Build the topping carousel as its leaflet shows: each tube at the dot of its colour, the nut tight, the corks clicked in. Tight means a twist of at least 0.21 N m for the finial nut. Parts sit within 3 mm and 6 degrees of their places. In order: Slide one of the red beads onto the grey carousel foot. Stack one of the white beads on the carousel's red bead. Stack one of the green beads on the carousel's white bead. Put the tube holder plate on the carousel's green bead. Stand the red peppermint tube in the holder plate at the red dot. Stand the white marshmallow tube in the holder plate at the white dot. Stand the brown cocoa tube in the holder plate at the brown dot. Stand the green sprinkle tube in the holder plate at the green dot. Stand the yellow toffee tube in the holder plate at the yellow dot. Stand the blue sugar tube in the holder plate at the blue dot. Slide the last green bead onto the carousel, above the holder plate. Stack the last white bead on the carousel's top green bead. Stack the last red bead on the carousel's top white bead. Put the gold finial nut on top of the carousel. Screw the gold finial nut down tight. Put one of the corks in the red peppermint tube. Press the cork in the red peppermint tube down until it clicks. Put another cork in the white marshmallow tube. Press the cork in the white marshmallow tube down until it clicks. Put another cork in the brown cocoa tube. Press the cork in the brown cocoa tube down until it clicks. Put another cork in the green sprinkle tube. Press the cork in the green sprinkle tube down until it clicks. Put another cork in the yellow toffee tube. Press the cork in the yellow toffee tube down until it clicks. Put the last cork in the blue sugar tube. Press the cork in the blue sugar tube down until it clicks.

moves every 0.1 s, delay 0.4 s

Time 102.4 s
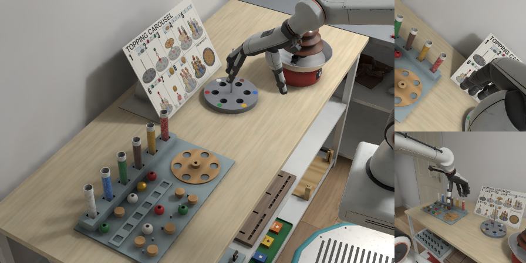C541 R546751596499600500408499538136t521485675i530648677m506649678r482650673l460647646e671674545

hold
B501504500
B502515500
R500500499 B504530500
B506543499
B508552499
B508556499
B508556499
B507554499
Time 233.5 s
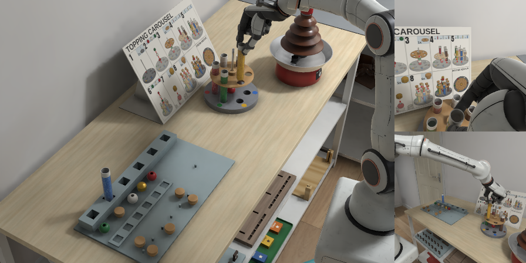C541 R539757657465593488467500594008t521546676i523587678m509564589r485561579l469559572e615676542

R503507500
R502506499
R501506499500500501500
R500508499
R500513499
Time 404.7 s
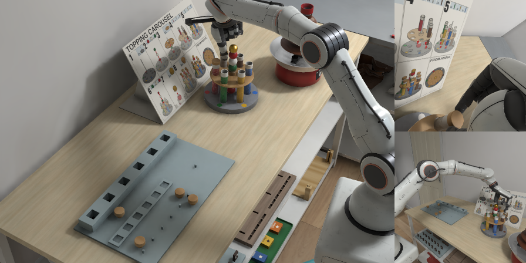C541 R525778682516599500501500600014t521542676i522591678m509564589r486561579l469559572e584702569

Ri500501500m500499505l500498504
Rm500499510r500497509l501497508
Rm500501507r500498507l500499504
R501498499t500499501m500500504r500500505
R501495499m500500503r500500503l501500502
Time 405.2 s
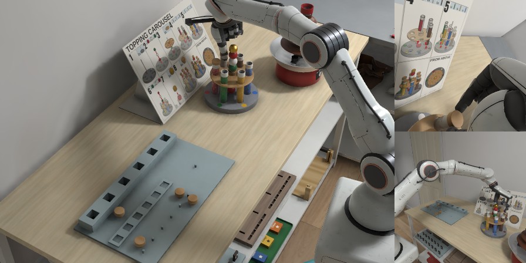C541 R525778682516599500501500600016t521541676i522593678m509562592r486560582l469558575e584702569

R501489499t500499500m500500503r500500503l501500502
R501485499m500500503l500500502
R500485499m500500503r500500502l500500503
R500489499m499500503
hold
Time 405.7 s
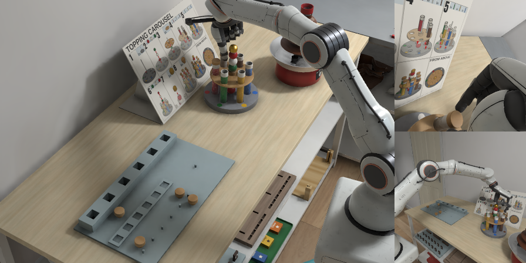C541 R525777681516599500501500600018t521539677i522594678m509562601r486558591l470556581e584701568

Rl501499501
R501499499m500500501
hold
Rt501504500i500495500
hold
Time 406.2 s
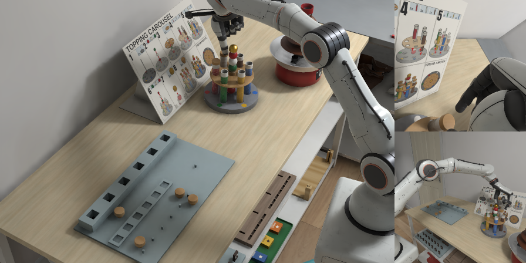C541 R525772681516599500501500600018t521539676i522594678m509562605r486557594l470555585e585701568

Rt500504500i500495500
Rt500503500i500494500
Rt500503500i500494500
Rt500503500i500494500
Rt500504500i501494500
Rt500504500i501494500
Rt500504500i501494500
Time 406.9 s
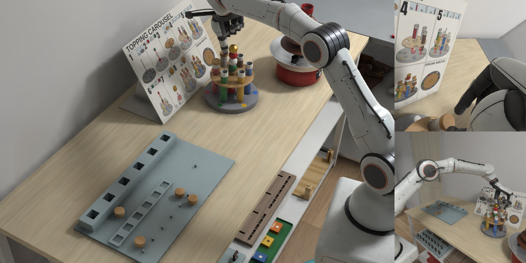C541 R525772681516599500501500600009t522544676i522586678m509562605r486557594l470555585e585701568

Rt499504500i500494500
Rt499504500
Rt500504500
R501500499t500504500
R501502499t500504500
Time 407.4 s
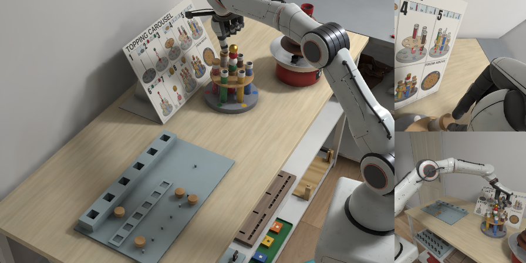C541 R525772681516599500501500600000t522550676i523577679m509562605r486557594l470555585e585701568

R501504499t500505500
R500505499t500505500
R500505499t501503499i501495499m500500499r500500499l500500499
R501507498t500502499i500496499m500500498r500500498l500501498
R501509498m500500498
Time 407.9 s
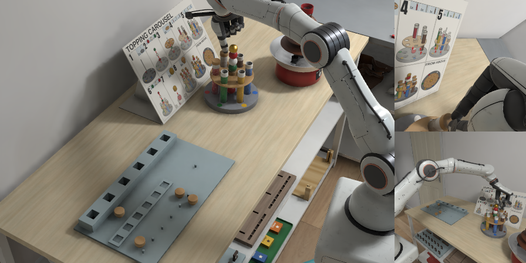C541 R525773681516599500501500600000t521555677i523574679m509562605r486557594l470555585e585701568

R501511498t500506498i501494498m500500497r500500497l500501498
R501513498t501509497i502491497m500500495r500500496l501501496
R501515497t501511496i502486495r500500496
R500499500500500500500m500500496r500500496l501501497
Rm500500496r499501496l500501497
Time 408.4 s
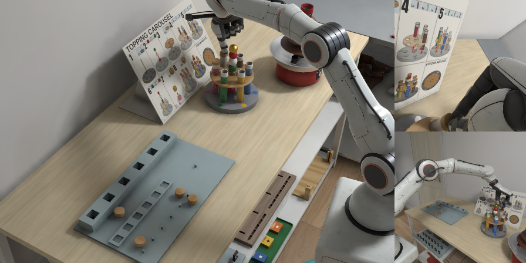C541 R525774682515599501501499600000t521556677i523573679m509562603r486557592l470556583e585701568

Ri501491497m500500496r499501496l500501497
Ri502488496m500500496r500501496l500501497
Ri501491497m500500496r500501496l500501497
R501499499t501510498i501493498m500501496l500501497
Rt501509498i501494498r499502498l500500499
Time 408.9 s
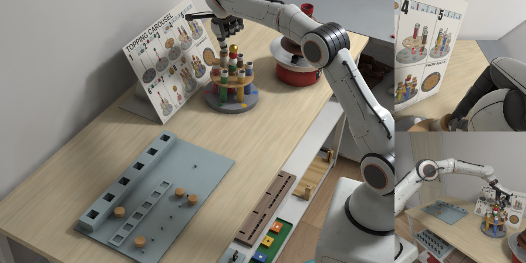C541 R525774682515599502501498600000t521556677i524571678m509562596r486558585l470558577e585701568

R501494499t500504499i500499500m500501500r499502500
R501487499t500502499i500502500m500499506r500500505l501498504
R501483499m500499509r500498508l501497507
R501484499m500499509r500498508l501498507
R500490499r500499505
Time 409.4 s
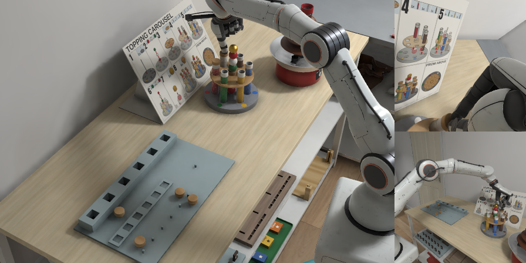C541 R525774682515599501501498600000t521555677i524571678m509563590r486560581l469559573e585701568

R500495499i500502500m500500503l501500502
hold
R501499499
hold
hold
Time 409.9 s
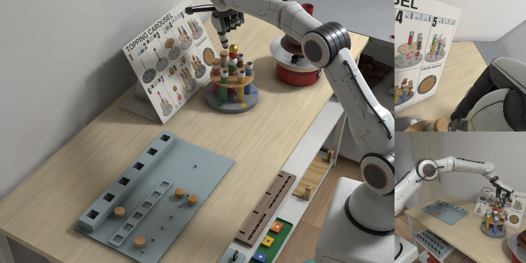C541 R525768682515599501501498600000t521554677i524571678m509562601r486558590l470556582e585701568

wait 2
Ri500503500
hold
Rt500503498
hold
Rt500504498
Rt500505499i500502500m500500499r500500499l500500499
R500496497t500500499i499508501r500500499l501500500
R498493494t500489500i498519502m500500502r500499502l500500502
R493494485500501501500t500482500i498521501m500500504r500500503
R488499475t500483500i498522499r500500503l500500502
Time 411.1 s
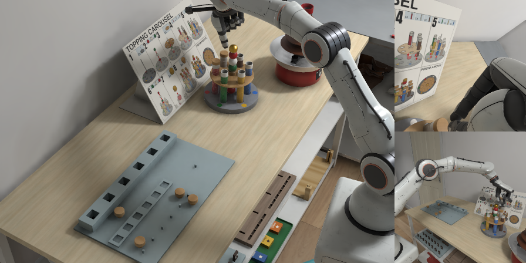C541 R525768682515599501501498600000t521553676i525570678m509562602r486558591l470556582e585701568

R483504464500501501500t500491500
R480507457500502501500
R478508455499502501500t501500500i499502500
R477509453499502502500i499501500
R478509454499502502500t500501500
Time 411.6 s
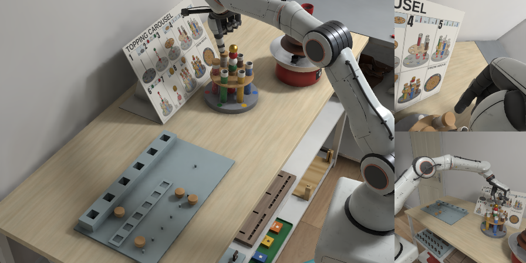C541 R520767672514599501502498600023t521535676i522597678m509562606r486557593l470556584e585696562

R478509454499502502500
R478508455499502502500
R478508454499502502500
R478509454499502501500t500501500
R478509453499502501500
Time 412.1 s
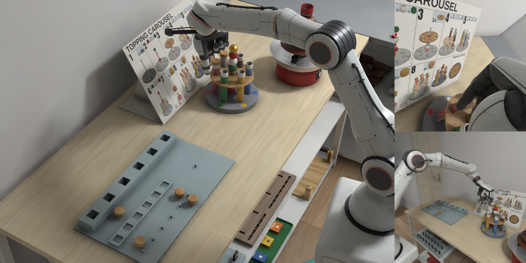C541 R507773647510600501507499600024t521535676i522599678m509562606r486557594l470556584e583690550

R478508454499502502500
R478508453499502503500
R478508455499502502500
R478508455499502502500
R478508454499502502500
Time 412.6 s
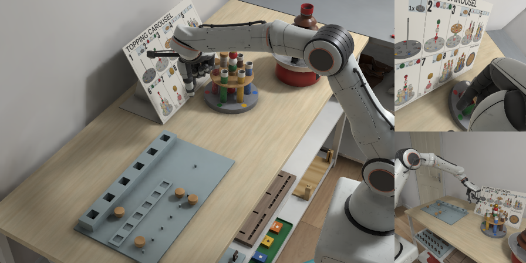C541 R494778622506600500511499599023t521536676i522599678m509562606r486557594l470556584e580688541

R479508454499502502500
R478508453499502502500
R478508454500502502500
R478508456500502502500
R478508455500502502500
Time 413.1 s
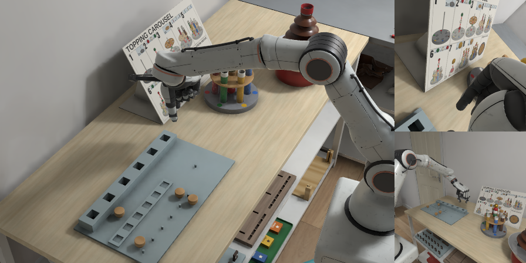C541 R482782597502600500515499599023t521536676i522599678m509562606r486557594l470556584e575689533

R478509454500502502500
R478508454500502503500
R479508454500502503500
R479508454500502503500
R479508454500502504500
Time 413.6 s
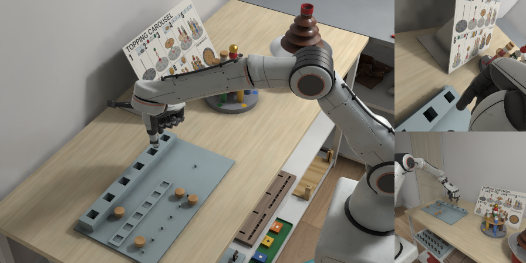C541 R469787572499600502519499598023t521536676i522599678m509562606r486557594l470556584e566695524

R479508454500502504500
R480509455500502504500
R480510456500501505500
R481510458500501505500
R483511461500501504500
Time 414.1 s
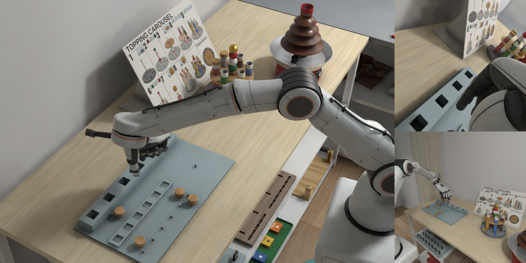C541 R456792546493600504524498597023t521536676i522599678m509562606r486557594l470556584e558703514

R488512470499501503500
R493511481499501503500
R497505493
hold
hold
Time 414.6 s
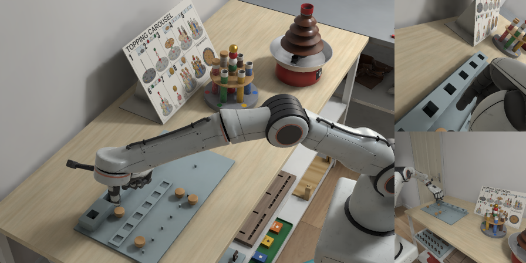C541 R446799524486599505527499596023t521536676i522599678m509562606r486557594l470556584e550714504

hold
hold
hold
R502499501
R502499502
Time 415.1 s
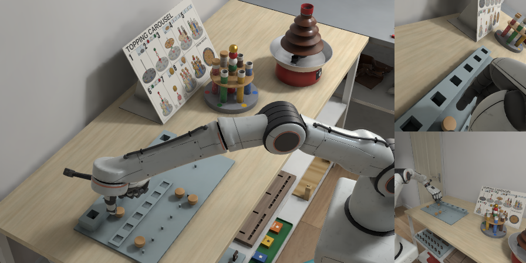C541 R445800522485599504527500596023t521536676i522599678m509562606r486557594l470556584e550716503

hold
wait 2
R502507504
R503515506
R502519506
R502517504
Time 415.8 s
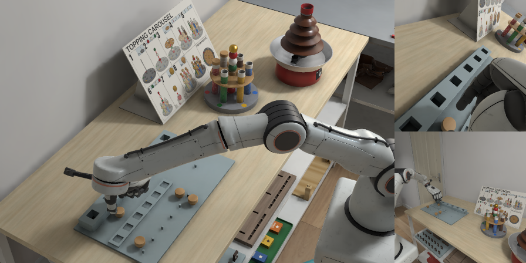C541 R445800523485599504527500596023t521536676i522599678m509562606r486557594l470556584e550715503

R502515502
R502512501
R501507501
hold
hold
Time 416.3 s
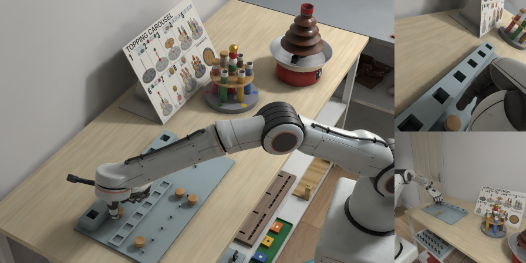C541 R446809525485599504527500596023t521536676i522599678m509562606r486557594l470556584e549717504

hold
Rt500501501i500498500
Rt500507501i500492500
Rt500511500i500490500
Rt500504499i500496499m500500499r500500499
Rt500501500i500499500m500501500r500499500
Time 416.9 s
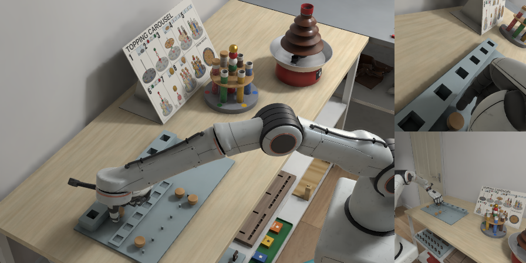C541 R445812525485599504527500596023t521536676i522599678m509562606r486557594l470556584e548718504

Rt500503499i500496499m500500499
Rt501508498i501492498m500500496r500501497l501500497
Ri501491498m500500495r500500496
R501497500m500500495r500500496l501501496
R501489500m500500496r500500496l501501496
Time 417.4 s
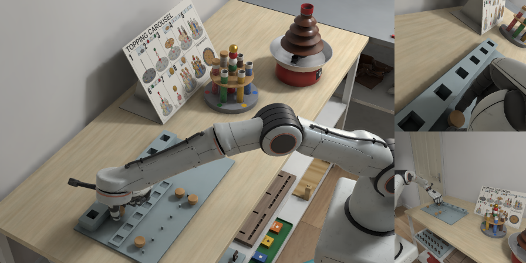C541 R445812525485599504527500596013t521542677i522592678m509562605r486557593l470556584e548718504

R502480501m500500496r500500496
R505476507500499499500m500500496r500501496l500501497
R510478514i501492498m500500496r500501496l500501497
R517478526500499498500m500500496r500501496l500501497
R523478536499499498500m500500496r500501496l500501497
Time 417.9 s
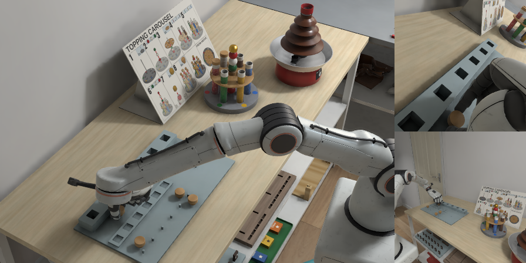C541 R445809525485599504527500596011t522543676i522590678m509562598r486557588l470557579e549716504

R527479542499498498500m500500496r499501497l500501497
R528482543499498497500
R528483544500498497500m500501498r499502499l500501499
R529485545500498497500
R530486545500498498500
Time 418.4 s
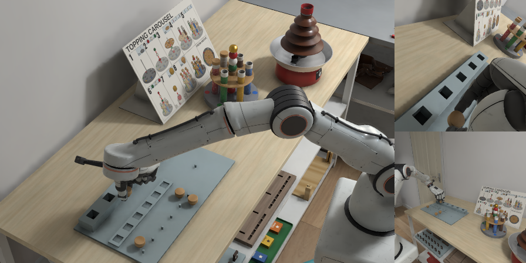C541 R454797538487599503525500597012t522543676i522589678m509563592r486558581l469559574e558702512

R529487544500499498500r500502499
R529487545501498498500
R529488545501498499500
R530488545500498500500
R531488545500498499500
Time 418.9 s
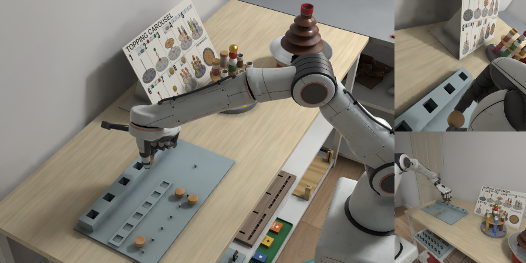C541 R469789562491600501520501598012t522543676i522589678m509564589r486560580l469560572e571690521

R530488544
R530488545501498500500
R530488544
R531488544501498501500
R531487544
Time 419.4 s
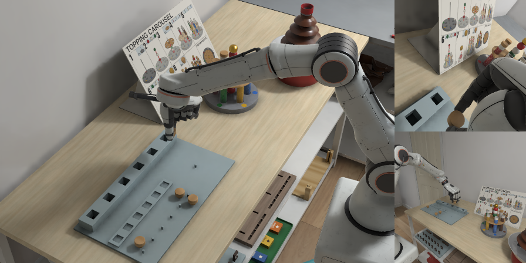C541 R485783586493600500516501599012t522543676i522589678m509564589r486561579l469560572e584683528

R531485543501498500500
R532484543501498500500
R531482541
R532480541501499500500
R531479540501498501500
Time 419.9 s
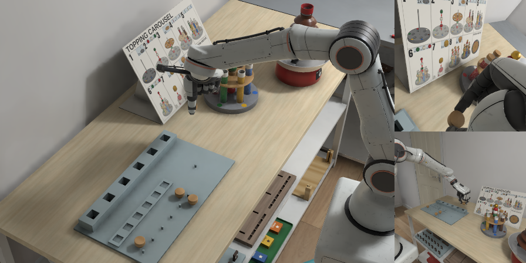C541 R501777611492600500512501599012t522543676i522589678m509564589r486561579l469560572e595678533

R531479540501498501500
R531479539502498500500
R531478540
R531479540501498500500
R530481541501498501500
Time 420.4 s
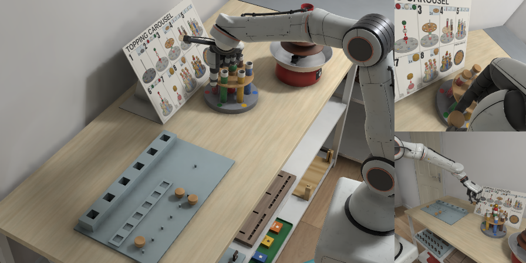C541 R518767633491600500508501600012t522543676i522589678m509564589r486561579l469560572e603676536

R530484543502497501500
R526491543501496502500
R523498543501496502500
R517508540501496503500
R512518536500496503500
